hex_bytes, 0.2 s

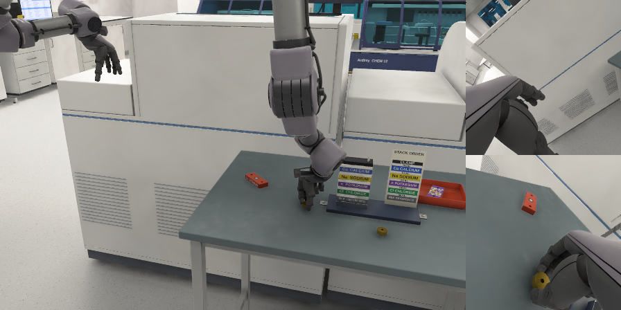R 218 611 1097, 0 100 0, -14 0 99, 23, tips 15 27 125, 22 65 125, 5 66 126, -11 40 66, -27 38 59. L -410 268 1347, 0 100 0, -27 0 -96, 96, tips 15 12 123, 26 -105 124, 5 -106 125, -16 -106 122, -40 -102 103. Base. Camera 628, 0 38 92, 100 1 0

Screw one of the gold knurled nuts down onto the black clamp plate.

7FE8037D78008007E4F0D8138957CF7F67BC7E88007D57DB8018077F3800800800800800800800800800000800800800800800800800800800800800800800800800800800800
